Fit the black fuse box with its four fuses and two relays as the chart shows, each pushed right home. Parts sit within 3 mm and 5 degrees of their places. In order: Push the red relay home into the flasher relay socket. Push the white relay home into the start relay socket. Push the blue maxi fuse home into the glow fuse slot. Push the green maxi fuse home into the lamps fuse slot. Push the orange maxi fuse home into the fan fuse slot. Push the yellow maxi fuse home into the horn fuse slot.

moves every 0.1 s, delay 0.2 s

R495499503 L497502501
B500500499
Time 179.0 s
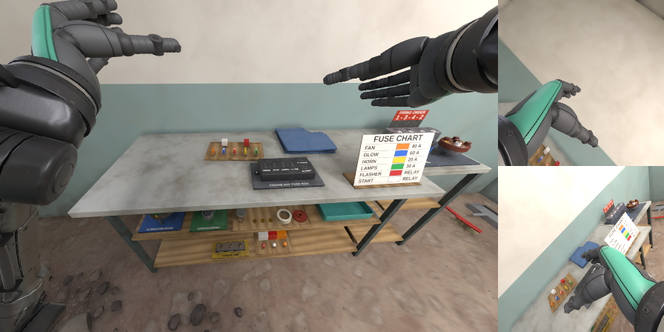C537 R544514328445538574582511556096t515488623i521606624m504606625r487607622l472604602e610546272 L462497324553484583582534454096t515512623i521394624m504394625r487393622l472396602e410589261 E492527

R496499503499501501500 B501500498
R496500503 B502501495
B503502493
B504502490
B505502488
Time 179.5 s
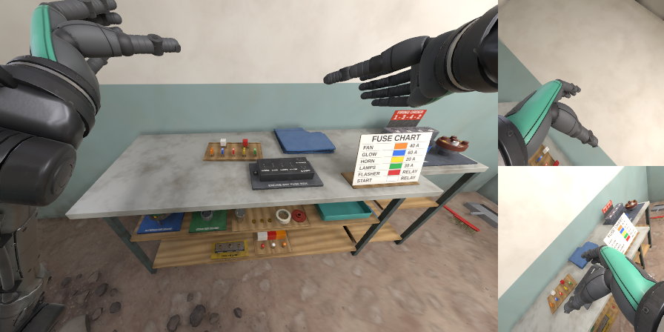C537 R544514328445538574582511555096t515488623i521606624m504606625r487607622l472604602e609546273 L462497323554484583582534454096t515512623i521394624m504394625r487393622l472396602e410589261 E492527

B506502486
B506502485
B507502484
B507502483
B507502483
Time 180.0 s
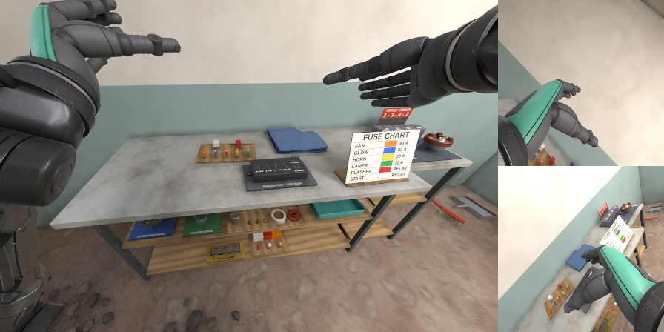C537 R544514328445538574582511555096t515488623i521606624m504606625r487607622l472604602e610546273 L462497324554484583582534454096t515512623i521394624m504394625r487393622l472396602e410589261 E492527

B506502484
B506502485
R500499501500500500500 B505502486
B504502487
B502502489
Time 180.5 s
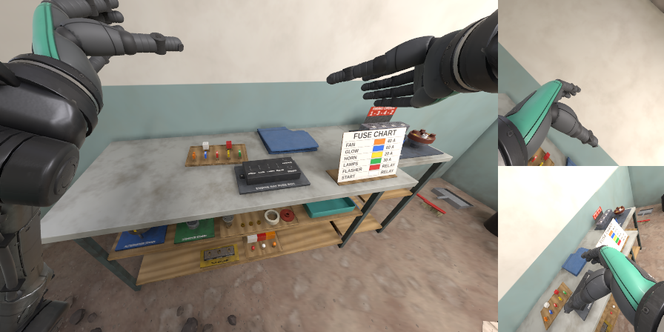C537 R546514328445539574582511556096t515488623i521606624m504606625r487607622l472604602e616545268 L464497323553484583582534454096t515512623i521394624m504394625r487393622l472396602e416587260 E492527

R507498495 L508496494 B503502489
R506499496 B504501489
R501501500 B505501492
B504501495
hold
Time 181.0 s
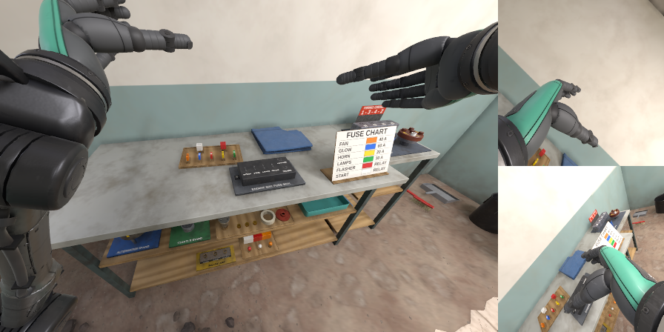C537 R548514327445539574582511555096t515488623i521606624m504606625r487607622l472604602e619545264 L467497322554484583582534454096t515512623i521394624m504394625r487393622l472396602e418587262 E492527

R500499499
hold
hold
hold
hold
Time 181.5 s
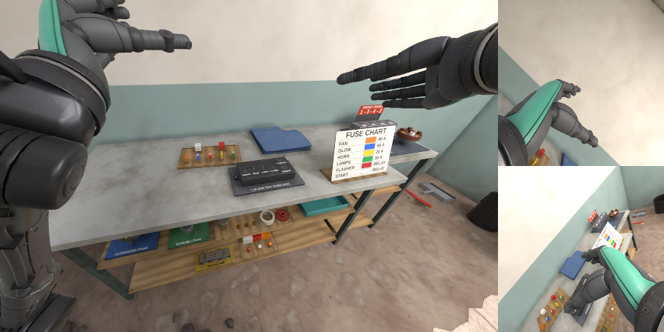C537 R548514327445539574582511555096t515488623i521606624m504606625r487607622l472604602e619545264 L466497322554484583582534454096t515512623i521394624m504394625r487393622l472396602e418587262 E492527

hold
hold
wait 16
Li501500500r500508501l500501501
Li502500500m501500500r500538496l502520507
Lm502500500r502563471l505552498
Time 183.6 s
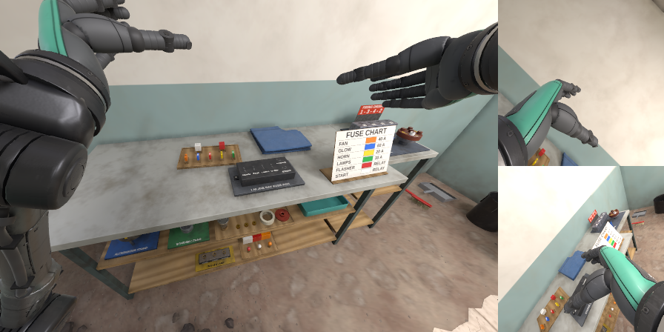C537 R548514327445539574582511555096t515488623i521606624m504606625r487607622l472604602e619545264 L466497322554484583582534454096t515512623i521394624m504394625r487395622l472396602e418587261 E492527

Li502500500r502554450l507563471
Lr502528451l505542452
Lr501505472
Ll501500484
Lr500499497l501500498
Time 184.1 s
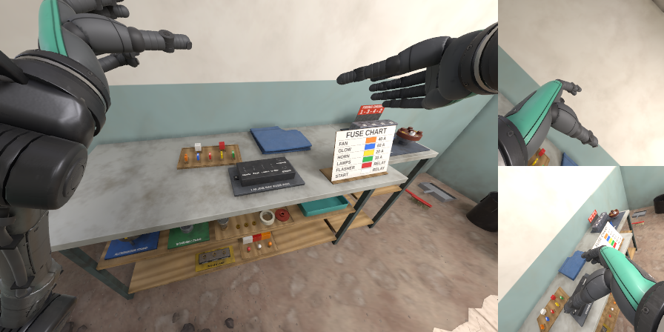C537 R548514327445539574582511555096t515488623i521606624m504606625r487607622l472604602e619545264 L466497322553484583582534454096t515512623i524395624m506394625r490460569l478462565e418587261 E492527

Ll500500498 E499508
Lr500500499l500499497 E497532
E494566
E492596
E490611
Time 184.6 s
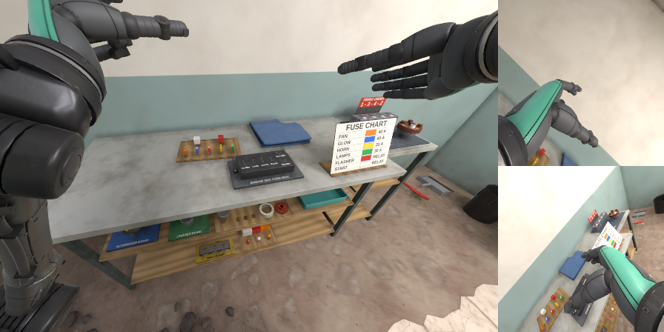C544 R547511328444539573582511556096t515488623i521606624m504606625r487607622l472604602e619542266 L465494323553484583582534455096t515512623i524395624m506394625r490460566l479461560e417584262 E491533

E490607
E492583
hold
hold
hold
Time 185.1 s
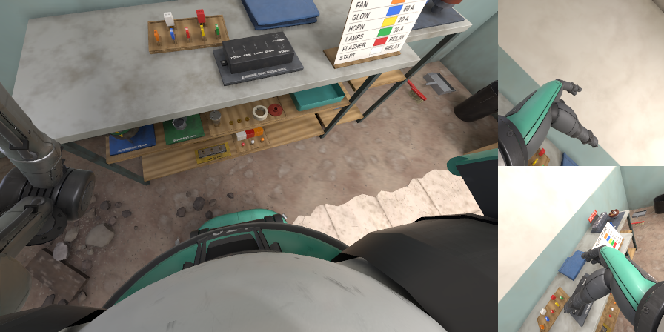C572 R542503338441539571579511560096t515488623i521606624m504606625r487607622l472604602e616534279 L461486329549484586584534458096t515512623i524395624m506394625r490460566l479461560e416576265 E489562

hold
hold
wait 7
B500500502
B500498508
B500495517
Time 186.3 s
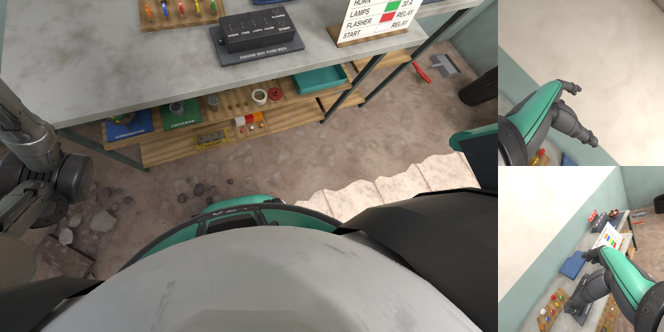C573 R542503338441539571579511560096t515488623i521606624m504606625r487607622l472604602e616534280 L461486329549484586584534459096t515512623i524395624m506394625r490460566l479461560e416576266 E488563

B500492528
B501490538
B501488548
B500486557
B498484567
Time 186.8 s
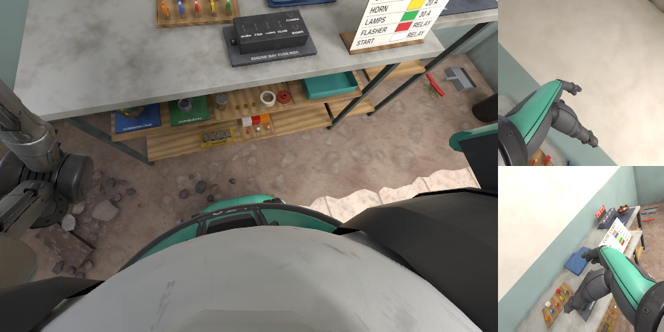C573 R542503338441538571579511560096t515488623i521606624m504606625r487607622l472604602e616534280 L461486329549484586584534459096t515512623i524395624m506394625r490460566l479461560e415576266 E488563

B498483573
B499483577
B503482578
B505481579
B506480580
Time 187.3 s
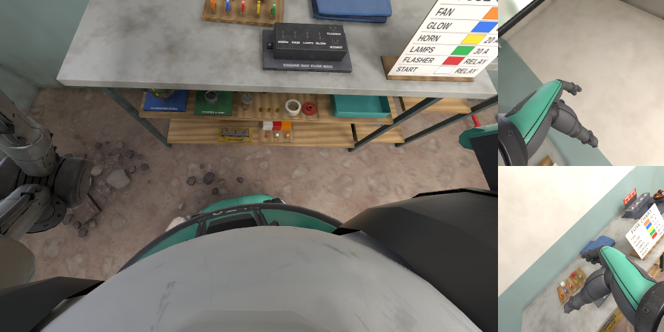C573 R540503339441539571579511560096t515488623i521606624m504606625r487607622l472604602e613534284 L458486330548484586585534459096t515512623i524395624m506394625r490460566l479461560e413577265 E488563

B505479580
B503477578
B501479574
B501481569
B501483563
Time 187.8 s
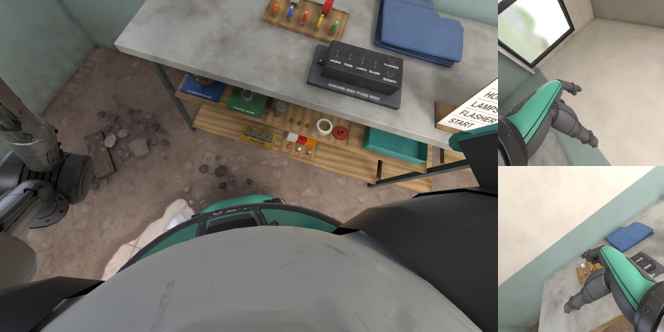C573 R542503338441539571579512560096t515488623i521606624m504606625r487607622l472604602e616534280 L461486329549484586584534459096t515512623i524395624m506394625r490460566l479461560e415576266 E488563

B501485556
B500487548
B500490539
B500493529
B500496518
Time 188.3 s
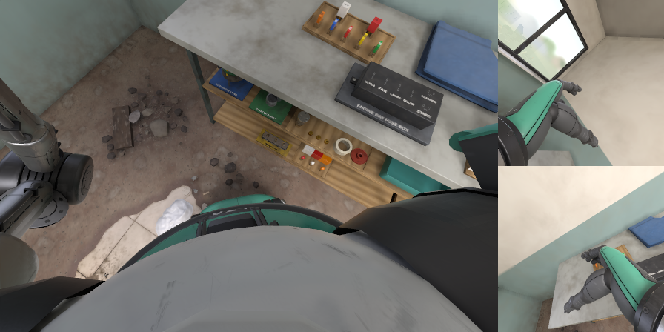C573 R542503338441539571579511560096t515488623i521606624m504606625r487607622l472604602e616534280 L461486329549484586584534459096t515512623i524395624m506394625r490460566l479461560e415576266 E488563

B500498508
hold
hold
hold
hold
E494494
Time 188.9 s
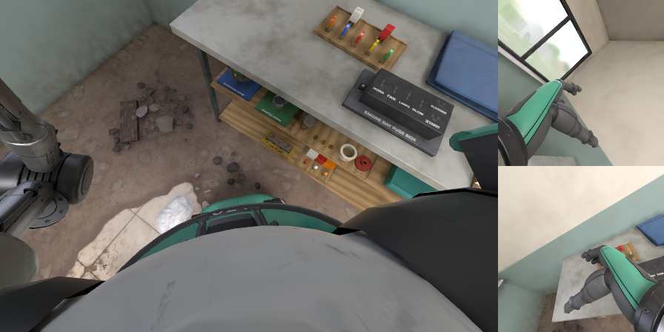C573 R542503338441539571579511560096t515488623i521606624m504606625r487607622l472604602e616534280 L461486329549484586584534459096t515512623i524395624m506394625r490460566l479461560e416576266 E488563

E473472
E442440
E409406
E384381
E373370
E378375
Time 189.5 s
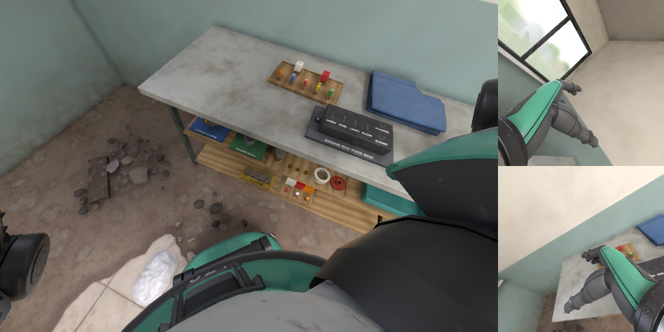C553 R508508341422539548556511582096t515488623i521606624m504606625r487607622l472604602e596539309 L433491306519484597593534487096t515512623i524395624m506394625r490460566l479461560e410581232 E470544

E399397
E433431
hold
hold
hold
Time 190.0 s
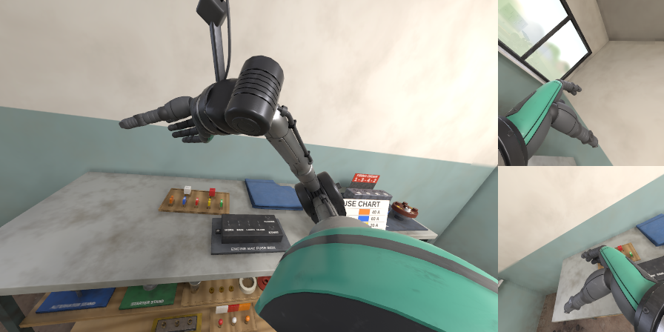C520 R456520328408539505511511599096t515488623i521606624m504606625r487607622l472604602e549551342 L407504262471484594588534533096t515512623i524395624m506394625r490460566l479461560e422593186 E441515

hold
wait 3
R499504500 L499504501
R497513502499500499500e498510501 L496513502499500499500e499511500
R493525505499500498500e496519503 L492526505498500498500e499521500
R489535507498500497500e495526503 L488537507498500497500e500529499
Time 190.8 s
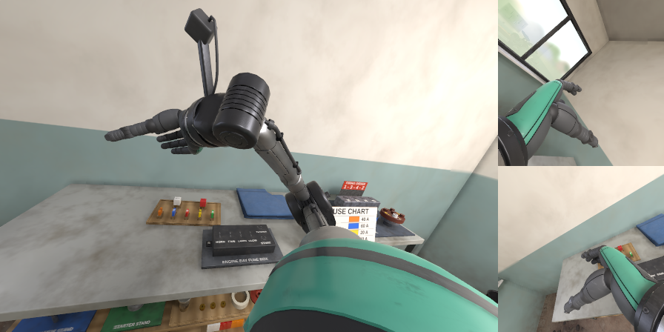C519 R454521327408539504509512599096t515488623i521606624m504606625r487607622l472604602e547553342 L406504261469484594588534534096t515512623i524395624m506394625r490460566l479461560e422595185 E441514

R487547508497500496500e494531504 L485548509498500496500e503537497
R487548508498500496500e494531504 L485549509498500496500e503537497
R489546507498500496500e493532504 L486547509498500496500e501536499
R491541506498500497500e492531505 L488541507498500496500e498533502
R491541506498500497500e492531505 L489541507498500496500e498533503
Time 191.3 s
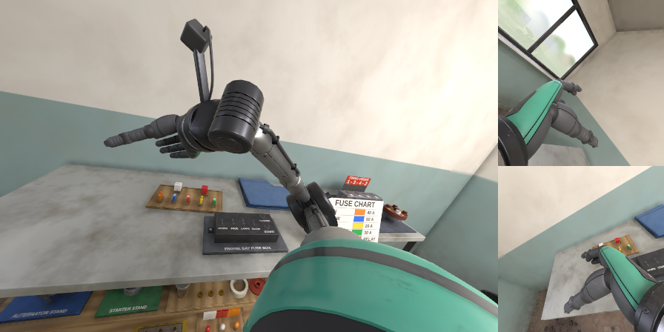C521 R455530327411546503511515598096t515488623i521606624m504606625r487607622l472604602e552554340 L406514262469490595590529532096t515512623i524395624m506394625r490460566l479461560e429600180 E441514

R490543506498500497500e491532505 L488543507498500496500e499534502
R489545506498500496500e491533505 L487547508497500496500e500535500
R490545506498500496500e492532505 L488546508497500496500e500534500
R491543506498500496500e493532504 L489545507497500496500e499533501
R492538505498500497500e491531505 L490539506498500496500e496531504
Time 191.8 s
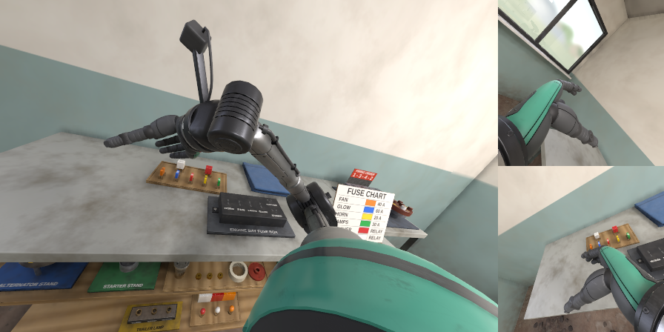C523 R458537326415552501513519597096t515488623i521606624m504606625r487607622l472604602e557555337 L407521262470497595592524530096t515512623i524395624m506394625r490460566l479461560e436601176 E441514

R495526503e489526506 L493526504499500497500e492525508
R498511501 L497511502
R500501500500500500500e499502501 Le499502501
R501499499
hold
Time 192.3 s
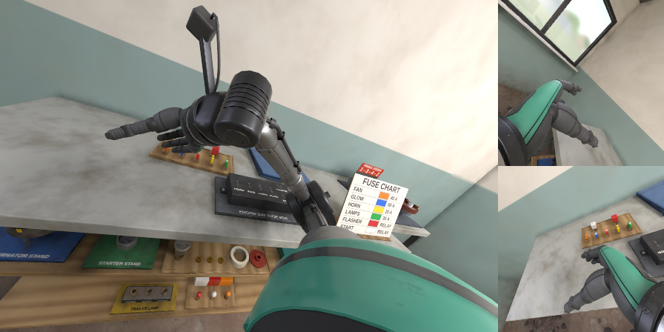C525 R464536325417555501516521597096t515488623i521606624m504606625r487607622l472604602e561551334 L410521262471501596594520528096t515512623i524395624m506394625r490460566l479461560e438597177 E441514

L500505500
hold
hold
hold
hold
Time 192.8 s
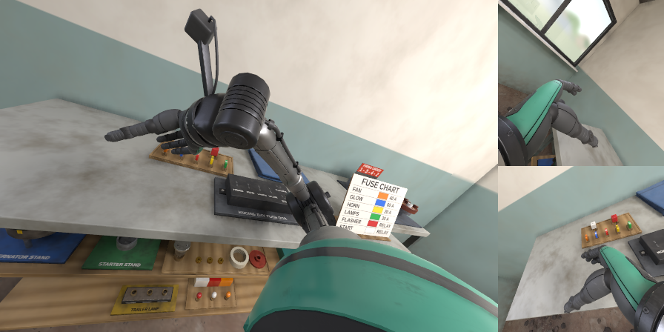C525 R462538325417556501515521597096t515488623i521606624m504606625r487607622l472604602e561552334 L409523262471501596594520528096t515512623i524395624m506394625r490460566l479461560e438599176 E441514

R500500500
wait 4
Ri501500500r500492501l500499501
Ri502500500m501500500r500462496l502480507
Rm502500500r502437471l505448499
Ri502500500m502500500r502446450l507437471
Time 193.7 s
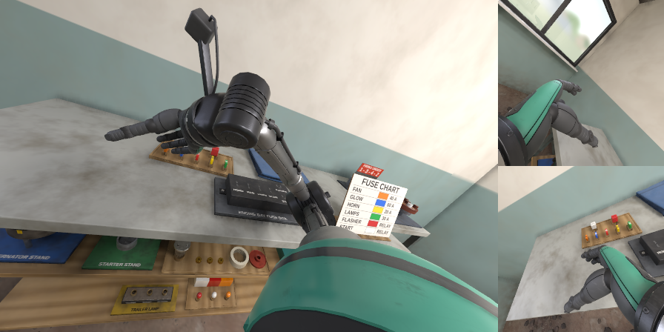C525 R462538325417556501515521597096t515488623i522606624m504606625r487602622l472603603e560552334 L409523262471501596594520528096t515512623i524395624m506394625r490460566l479461560e438599176 E441514

Rr502473451l505458452
Rr501495472
Rl500500484
Rl501500498
Rr500500498l501500498
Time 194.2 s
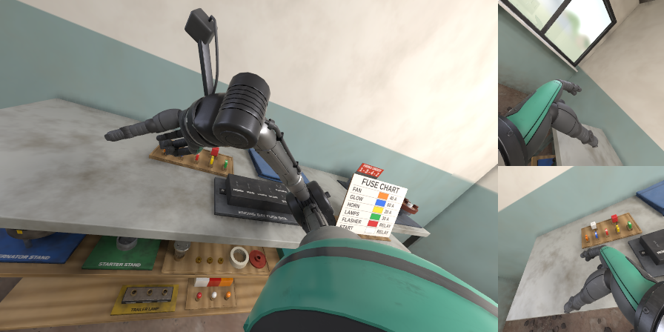C525 R462538325417556501515521597096t515488623i524605624m506606625r490540568l478539563e560552334 L409523262471501596594520528096t515512623i524395624m506394625r490460566l479461560e438599176 E441514

R499500500501498499500
R497500500504495496500r500500499e502493500
R495500501506493494500l500500499e505488501
R494499502508491492500l500500499e507483501
R494500505509489490500e509481500
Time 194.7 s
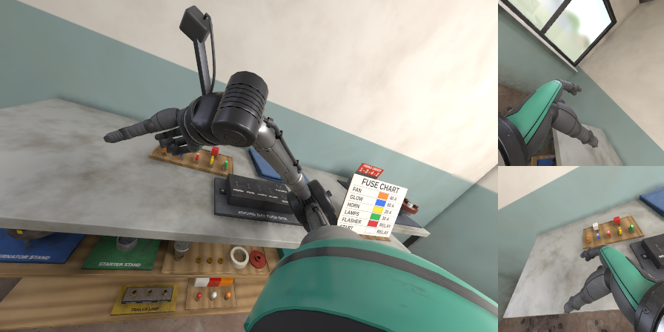C525 R461538325420560499510515598096t515488623i524605624m506606625r490540566l479539561e561549334 L409523262471501596594520528096t515512623i524395624m506394625r490460566l479461560e438599176 E441514

R496499509510488490500e514478497
R499500513510487490500e518478494
R502499518509488490500e522480494
R506499523509489491500e522484491
R509498526508490493500e524489489
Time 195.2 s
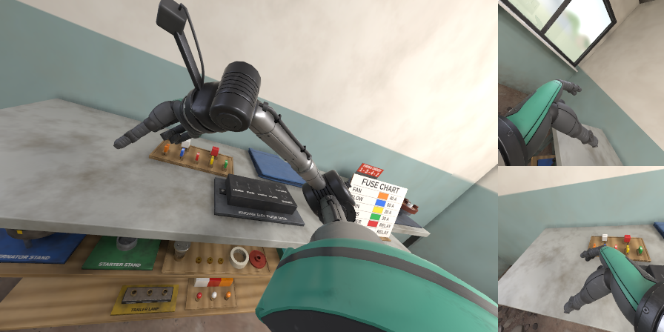C525 R460539331434575494489498599096t515488623i524605624m506606625r490540566l479539560e569539333 L409523262471501596594520528096t515512623i524395624m506394625r490460566l479461560e438599176 E441514

R512498527507491494500e524492488
R514498527506492496500e523495489
R515498526504494499500e523498487
R514498524503495501500e518504489 Le501499499
R513497520503496501500e515507492
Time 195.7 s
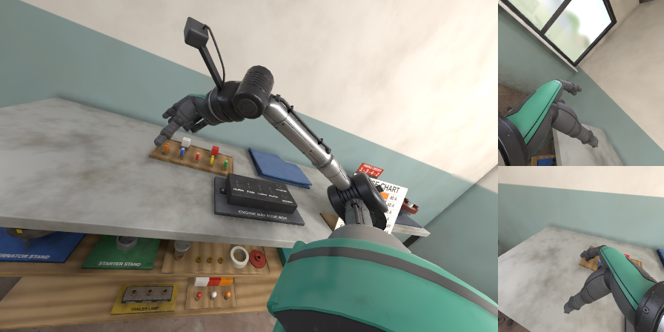C525 R467538345442581493473489596096t515488623i524605624m506606625r490540566l479539560e582534326 L409522262471501596594520528096t515512623i524395624m506394625r490460566l479461560e438598176 E441514

R511498516503497501500e511506493
R507502511501498500500e507505496
R502502504500499500500
R501499501
hold
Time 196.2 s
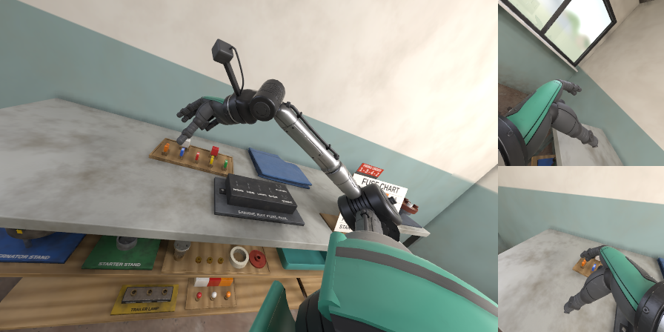C525 R471538352441581493468485594096t515488623i524605624m506606625r490540566l479539560e586537323 L409523262471501596594520528096t515512623i524395624m506394625r490460566l479461560e438599176 E441514

hold
hold
R501501504502498498500t500505501i500491501m500494500
R503502511505494496500t500511501i500486501m500489500
R506503522510489493500t500511501i500486500m500488500
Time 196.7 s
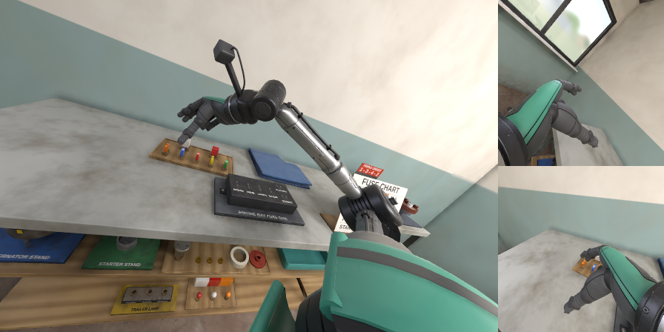C525 R472538353442581493467484593096t515489623i524603625m506605625r490540566l479539560e586537323 L409523262471501596594520528096t515512623i524395624m506394625r490460566l479461560e438599176 E441514

R510505531514484490500t500513500i500489500m500488500
R512506537516480487500t500512500i500488500m500488500
R512507539518479486500t500513500i500487500m500488500
R512507540519479486500t500513500i500488500m500488500
R513507540519478486500t500511500i500495500m500488500
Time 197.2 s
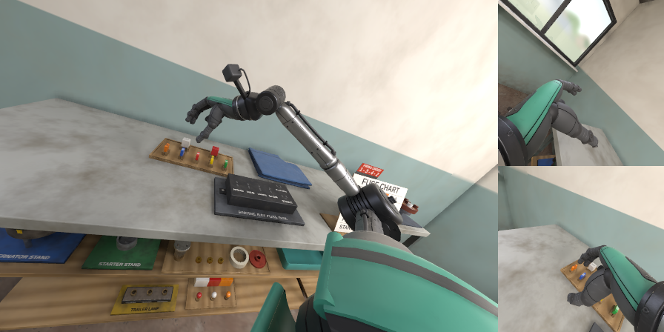C525 R477542369461592499437474573060t515508624i524581625m506585625r490540566l479539560e585537324 L409523262471501596594520528096t515512623i524395624m506394625r490460566l479461560e438599176 E441514

R513508540519478485500t500509500i500495500m500495500
R513508540519478485500t500502500m500495500
R512508540519478486500t500502500m500497500
R513509539519479486500t500503500i500498500
R513509539519479485500t501515497i499493499m500493498r500501498l500500498
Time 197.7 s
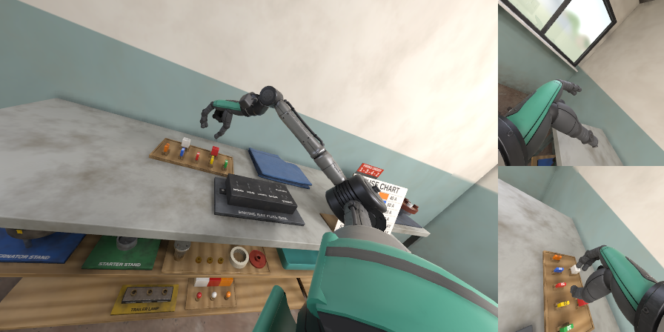C525 R485546392483597520408477531039t515519624i524572625m506574625r490540566l479539560e577536329 L409523262471501596594520528096t515512623i524395624m506394625r490460566l479461560e438599176 E441514

R513508538519479485500t500501500i500499500m500499500r500501500l500500499
R511508533516481488500i500502500r500500501l501500500
R510508526513485490500l500500501e486496506
R506509517509491494500
R503511508505496497500
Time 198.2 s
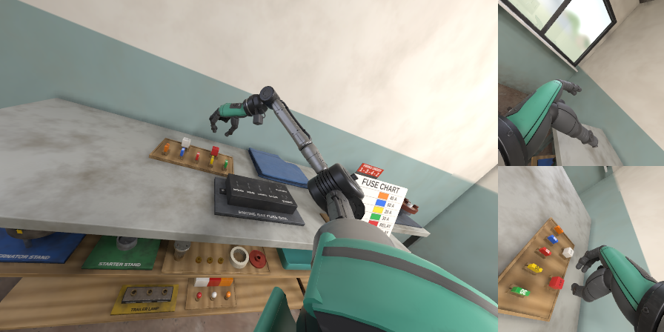C525 R492551411494590543400497492035t515522624i524572625m506572625r490540566l479539559e567535333 L409523262471501596594520528096t515512623i524395624m506394625r490460566l479461560e439599176 E441514

R501512502
R501507500
R501503500500500500500
hold
hold
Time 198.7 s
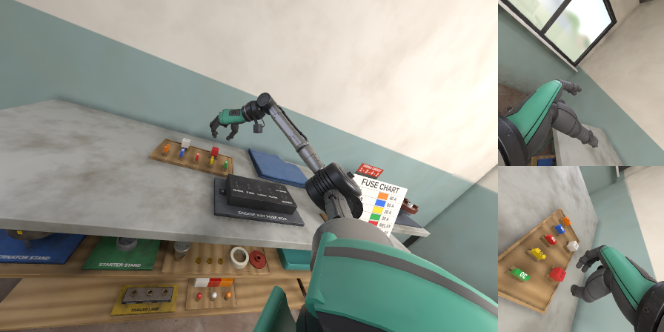C524 R493556414495588547401500489036t515521624i524572625m506572625r490540567l478539560e567536333 L409523262471501596594520528096t515512623i524395624m506394625r490460566l479461560e439599175 E441514

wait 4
R500499499
hold
hold
hold
R499503501
R497509502500499500500
R495517503
R493524503
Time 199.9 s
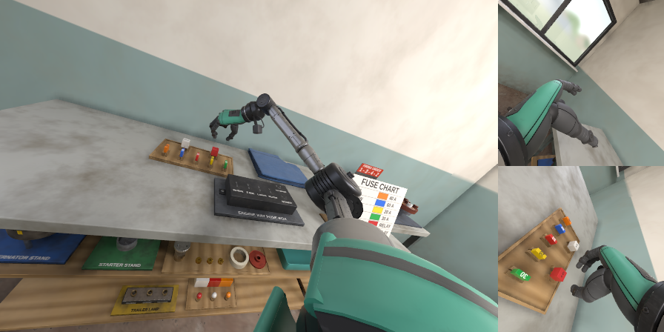C524 R492558414494588546401500488036t515521624i524572625m506572625r490540567l478539560e566536334 L409523262471501596594520528096t515512623i524395624m506394625r490460566l479461560e439599175 E441514

R494527502
R496527501
R499522501
R500516500t500503500i500498500m500497500
R500509500t500506500i500496500m500495500
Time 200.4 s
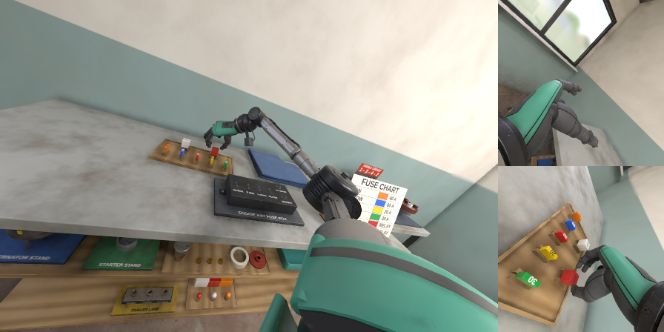C524 R489571415494588546401500488036t515521624i524572625m506572625r490540567l478539560e566539334 L409523262471501596594520528096t515512623i524395624m506394625r490460566l479461560e439599175 E441514

R501504500i500496500
R501501500t500505500i500496500m500495500
R500501500t500504500i500496500
Rt500504499i500499500m500498499r500500499
Rt501515496i499495498m500494497r500500497l501501498
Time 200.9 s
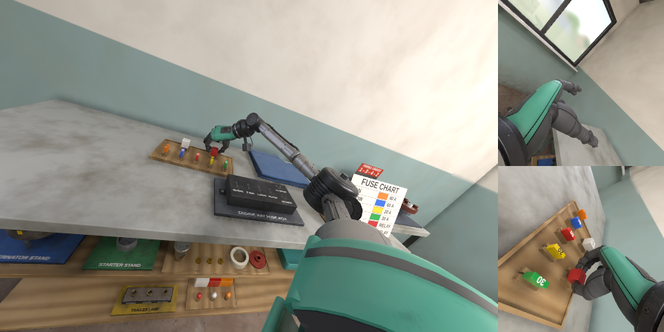C524 R489574415494588546401500488026t515526625i524567625m506566626r490540567l478539560e567539334 L409523262471501596594520528096t515512623i524395624m506394625r490460566l479461560e439599175 E441514

Rt502524492i499490497m500490496
Rt503526491i499489497m500488495r500500497l501501497
R500499499t503526491i499488497m500487495r500500497
R500494499r500500497l500500498
R500486500m499487495r500500497l500500498
R502474499t503525491r500500497l500500498
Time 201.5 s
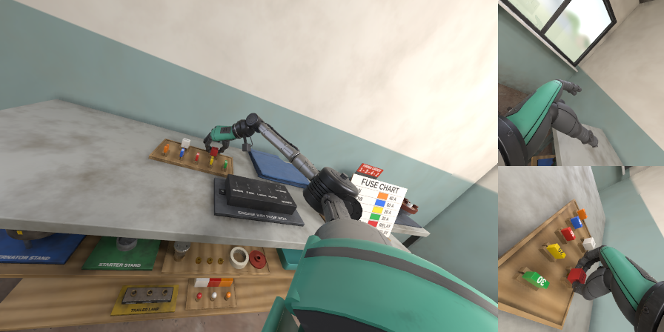C524 R490574415494588546401500488023t515529624i524566625m507566625r490540562l479540556e567539333 L409523262471501596594520528096t515512623i524395624m506394625r490460566l479461560e439599175 E441514

R506465496
R517464490t503523492i498490497m499488496r500501497l500501498
R530471483t502522493l500501498
R540483478500499500500m499489496l500501498
R546491475t502521493m500489496r500501498l500501498e542501478
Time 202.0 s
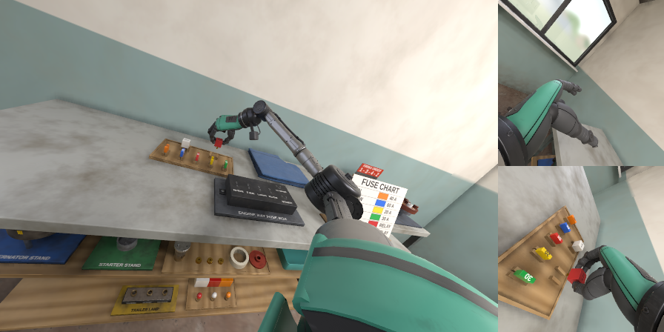C524 R494559412494588547401500488023t515529624i524566625m506566625r490541558l478541553e572537331 L409523262471501596594520528096t515512623i524395624m506394625r490460566l479461560e439599175 E441514

R548496473499498500500t502520493i499491497m500490496e542505474
R548497472t502519494r500501499e538506472
R547496472499498500500i499491498r499502499e535506470
R548496473t502521493i499490498m499489496e531507470
R548496473t502522492i499489497
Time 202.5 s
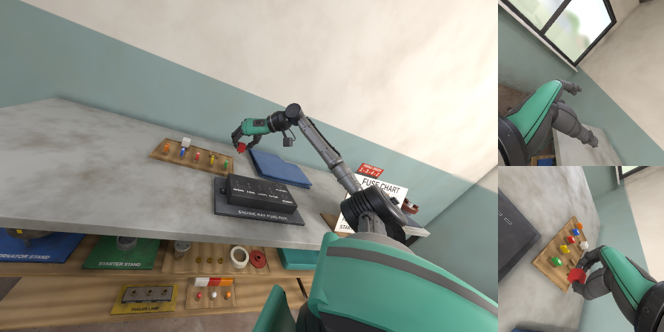C525 R519554398493588547401500486023t516529624i523567625m506566625r490542556l478542551e593538317 L409523262471501596594520528096t515512623i524395624m506394625r490460566l479461560e438599176 E441514

R548496473499498500500
R548496473t501521493i499490497m500489496
R546497474
R542503476e516511469
R535510480500499500500e512513473
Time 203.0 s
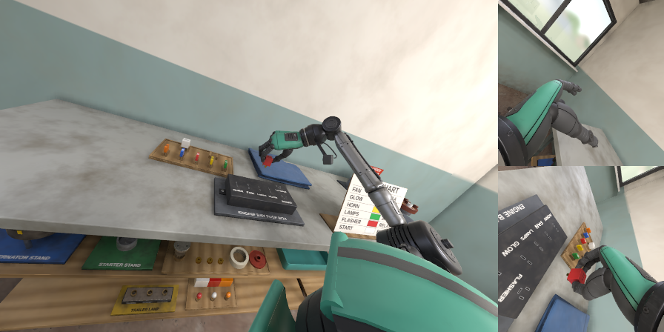C524 R544552384492588546401500483023t515529624i524566625m506566625r490543555l478542551e606543299 L409523262471501596594520528096t515512623i524395624m506394625r490460566l479461560e438599175 E441514

R521514488
R508512496t502520494
R501508499499500499500m500490496
Ri499491497
Rt502520494
